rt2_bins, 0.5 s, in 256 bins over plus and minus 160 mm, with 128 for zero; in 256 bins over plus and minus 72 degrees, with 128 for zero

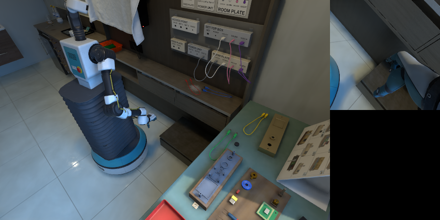R 204 -310 476, 22 5 -98, 96 19 22, 70, tips 15 -12 123, 15 102 125, 6 43 74, -10 40 66, -21 39 60. Base. Camera -601 -1104 1643, 58 45 -68, 56 -83 -7

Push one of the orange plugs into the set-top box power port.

0 79 116 119 146 141 71 70 128 128 128 128 128 128 128 128 128 128 128 128 128 128 128 128 128 128
